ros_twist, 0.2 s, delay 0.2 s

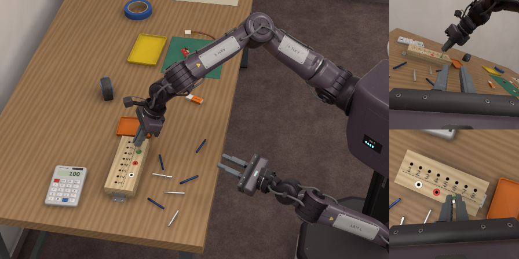R 576 -591 90, 38 -21 -90, -49 -87 0, 6. L 481 -321 124, 23 -97 4, -92 -21 33, 21. Camera 1393 455 1511, -49 -48 -72, -69 72 -1

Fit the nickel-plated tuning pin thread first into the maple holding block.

right_twist: {linear: {x: -0.002, y: 0.003, z: -0.025}, angular: {x: 0.00, y: 0.00, z: 0.00}}
right_gripper: {position: 0.000}
left_twist: {linear: {x: 0.000, y: 0.000, z: 0.000}, angular: {x: 0.00, y: 0.00, z: 0.00}}
left_gripper: {position: 0.021}
